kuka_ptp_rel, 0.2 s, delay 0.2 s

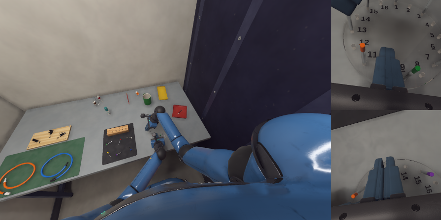R joints -12 19 78 29 -88 107, 551 -8 78, 4 50 -87, 100 -8 0, 5. L joints -50 1 82 -50 -50 -113, 490 -67 38, 83 -7 -56, -8 -100 0, 0. Torso joints 736. Base. Head -17 52. Camera 99 -22 856, 59 -18 -78, -29 -96 0

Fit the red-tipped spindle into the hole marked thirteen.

R: PTP_REL {A1 -0.01, A2 -0.11, A3 0.23, A4 -0.01, A5 -0.06, A6 0.05}
R: GRIP(0.4)
L: PTP_REL {A1 -0.08, A2 -0.07, A3 0.11, A4 -0.05, A5 -0.07, A6 0.05}
